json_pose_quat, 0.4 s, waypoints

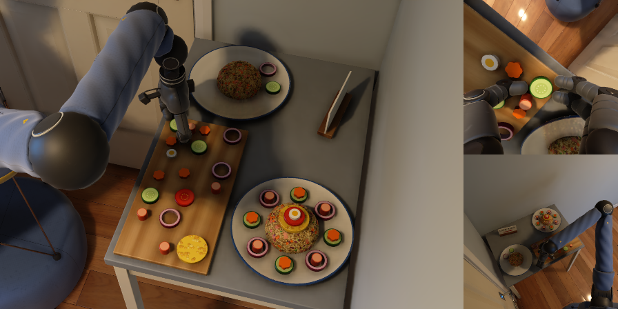R 513 -423 14, 1 1 -100, 27 96 1, 43, tips 0 -34 158, 15 32 160, -15 32 160. Base. Camera 54 -1270 1181, 36 48 -80, 81 -58 2
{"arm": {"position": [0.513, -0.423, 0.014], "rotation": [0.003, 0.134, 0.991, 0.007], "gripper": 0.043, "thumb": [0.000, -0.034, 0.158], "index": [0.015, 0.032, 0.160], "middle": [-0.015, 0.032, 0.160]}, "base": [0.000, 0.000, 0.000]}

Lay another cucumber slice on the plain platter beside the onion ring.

{"arm": {"position": [0.513, -0.422, 0.012], "rotation": [0.002, 0.134, 0.991, 0.007], "gripper": 0.031, "thumb": [0.000, -0.028, 0.159], "index": [0.015, 0.026, 0.160], "middle": [-0.015, 0.025, 0.161]}}
